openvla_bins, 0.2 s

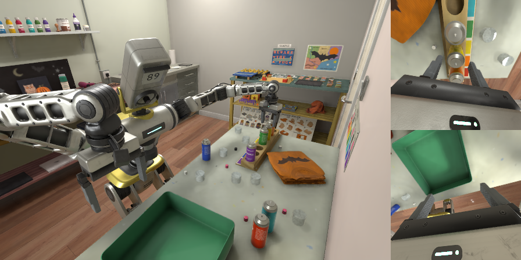R -170 137 455, 4 89 45, -64 37 -68, 110. L 417 -41 1133, 5 89 45, -64 -32 70, 62. Base. Camera 632, -4 -89 -45

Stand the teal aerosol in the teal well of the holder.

128 128 128 128 128 128 255 121 118 103 127 125 128 143 128 128 128
